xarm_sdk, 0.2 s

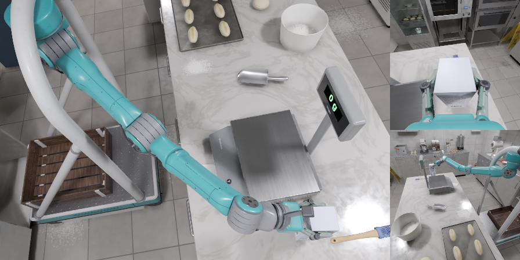R 1018 -687 1117, 90 -14 -41, -16 -99 0, 62. Camera 737 -788 1930, -2 48 -88, 98 -15 -10
arm.set_servo_cartesian([1018.4, -687.4, 1116.8, -179.5, -65.7, -9.3])
arm.set_gripper_position(553)

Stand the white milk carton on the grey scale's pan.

arm.set_servo_cartesian([1013.8, -680.7, 1147.2, -179.7, -66.0, -10.3])
arm.set_gripper_position(502)
